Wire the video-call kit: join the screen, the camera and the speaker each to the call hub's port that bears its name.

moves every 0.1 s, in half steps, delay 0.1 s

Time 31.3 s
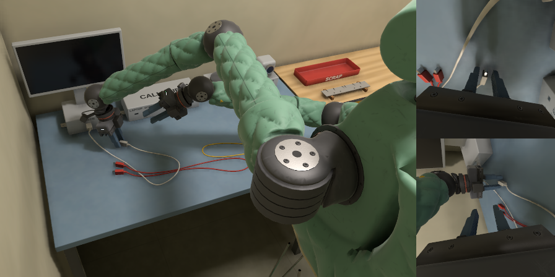C543 R456720507417555492553583518034e626716512 L428759513527596495520500598022e518636495

L503496499
R503498499 L503494499
R500502500499496502500 L504478500504504495500
R496506503499490502500 L507460499510506489500
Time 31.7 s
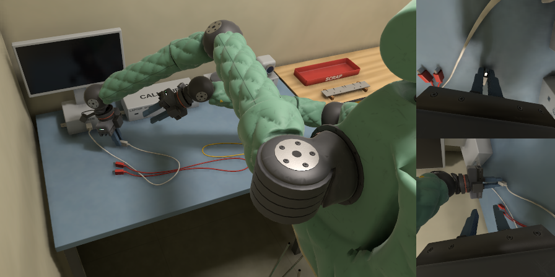C543 R456721507417555491553583518034e626716512 L428759513527596495521499598011e518636495

R487518509498484504500 L509450500515508483500e458468491
R477534516498482504500 L512448499520512476500
R470544517498482504500 L513454500524514474500
R467546518498482504500 L514462498525514472500
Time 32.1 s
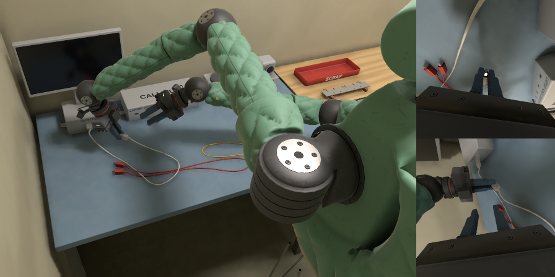C543 R452727510417553481549584523034e624713513 L429749513540592504527484595011e513627494

R464542511498484504500 L514468498525514472500
R462538504498486504500 L512474497522514473500e446516483
R466530497498488504500 L512482497520512476500e463538489
R472522493499490502500 L509488500516510481500e465542490
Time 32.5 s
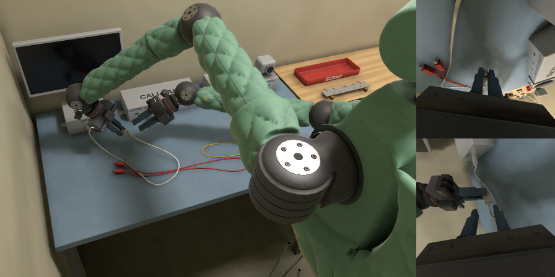C543 R444736512419550471543586527034e615713510 L432744513558581513531463588011e503622491

R486510493499494502500 L507492499
R497500496
hold
hold
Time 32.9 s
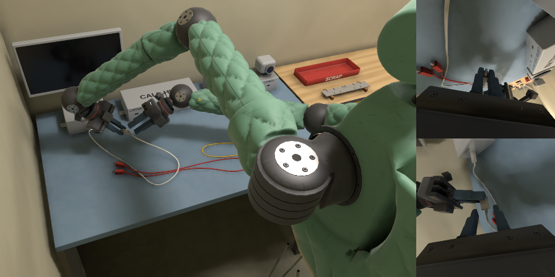C543 R441739511419549467542587528034e611715508 L432743513563576516531457585011e500625490

R487504494502500501500
R472512489502498501500
R469514485502498501500 L501498498501500498500
R481510489
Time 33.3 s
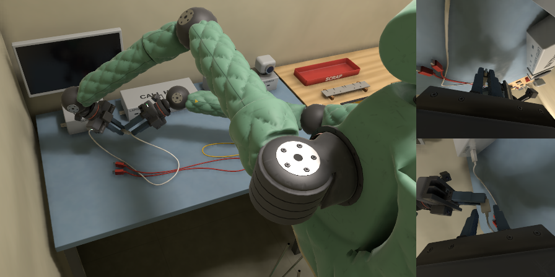C543 R437740510419549467541586529034e607715506 L432743513563576516531457585011e500625490

R493504492
hold
hold
R503496499500500500466
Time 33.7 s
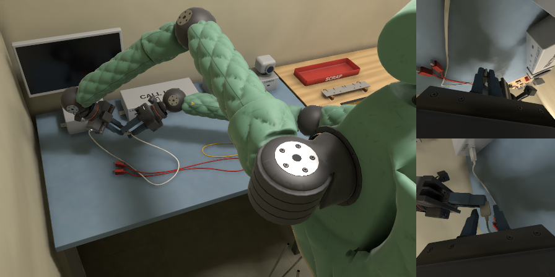C543 R435742509419549467541586529034e604715505 L432743513564576516531457585011e500625490

hold
hold
hold
hold
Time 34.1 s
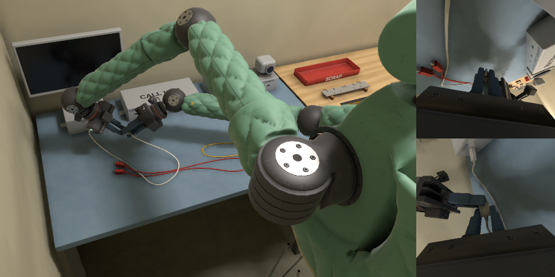C543 R435742509419549467541586529020e604715504 L432743513564576516531457585011e499625490

hold
L503496499502500501517
hold
hold
L503496499
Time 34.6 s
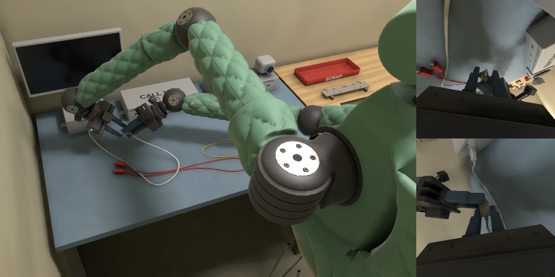C543 R435742509419549467541586530020e604715505 L432743513563576516531456584028e499625490

L501492498
L485474495
R503496499502500501500 L469458490497500501500
R504496502508504497500 L472462489496498503500
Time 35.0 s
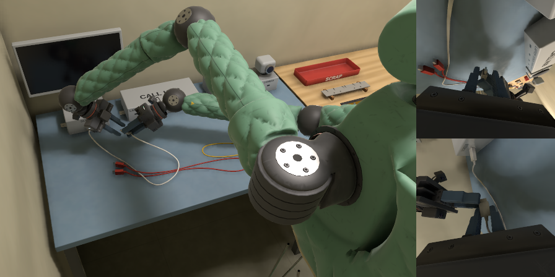C543 R435742509419549467541586529020e604715504 L430740512563576516531456584028e499624490

R506498505513508491500 L485474490494498504500
R513500511520510485500 L493482488490498502500
R517502515527512482500 L494484484488496503500
R523504522527514480500 L496488476487496505500
